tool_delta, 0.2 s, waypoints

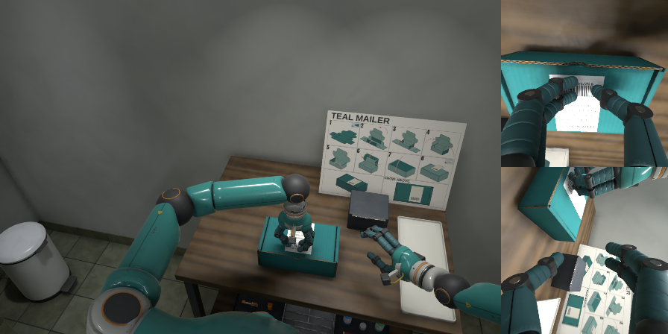R 270 836 632, -50 34 80, -19 -94 28, 56, tips 0 -37 146, 12 36 146, -12 36 146. L 78 902 696, 2 100 5, -97 0 23, 18, tips 0 18 145, 12 -17 146, -12 -18 146. Base. Camera 1791, -4 65 76, 100 6 0

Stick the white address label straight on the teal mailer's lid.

R500499501500500500501t500500500i500500500m500500500 L499495494500501499499t500500500i500499501m500500501 B500500500
